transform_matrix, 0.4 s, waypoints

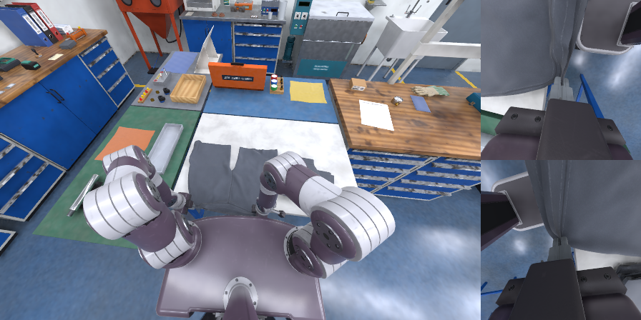R 238 -81 842, 6 3 -100, 100 -6 6, 3. L 258 276 841, 13 -17 -98, -99 6 -15, 3. Base. Camera 12 6 1688, 55 3 -84, 5 -100 0
right matrix: 0.062 0.996 0.062 0.238 0.998 -0.064 0.029 -0.081 0.033 0.060 -0.998 0.842; gripper: 0.003
left matrix: -0.088 -0.987 0.134 0.258 -0.983 0.064 -0.171 0.276 0.160 -0.147 -0.976 0.841; gripper: 0.003
base: 0.000 0.000 0.000

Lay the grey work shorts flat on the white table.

right matrix: 0.063 0.996 0.060 0.237 0.997 -0.065 0.029 -0.082 0.033 0.058 -0.998 0.842; gripper: 0.001
left matrix: -0.089 -0.987 0.132 0.258 -0.983 0.066 -0.169 0.275 0.158 -0.145 -0.977 0.841; gripper: 0.000
